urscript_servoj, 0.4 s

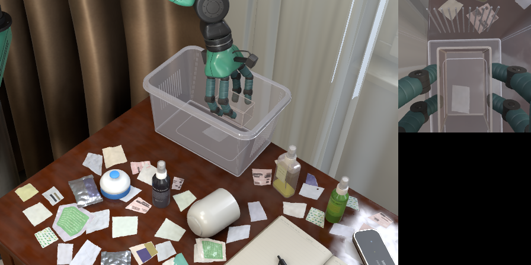R joints -86 62 55 -16 48 137, 158 708 132, 23 26 -94, 75 -66 0, 45, tips 18 -30 147, 18 31 146, -18 31 146, -18 -31 146. Torso joints 782. Camera 1154 497 1014, -71 10 -69, 9 99 5
servoj([-1.5064, 1.0771, 0.9686, -0.2851, 0.8372, 2.3855])
rq_move(164)
set_thumb([0.018, -0.030, 0.147])
set_index([0.018, 0.031, 0.146])
set_middle([-0.018, 0.031, 0.146])
set_ring([-0.018, -0.031, 0.146])
set_torso([0.782])

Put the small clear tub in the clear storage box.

servoj([-1.4871, 1.2433, 0.8469, -0.2895, 0.7862, 2.3745])
rq_move(194)
set_thumb([0.018, -0.021, 0.145])
set_index([0.018, 0.018, 0.143])
set_middle([-0.018, 0.017, 0.144])
set_ring([-0.018, -0.018, 0.144])
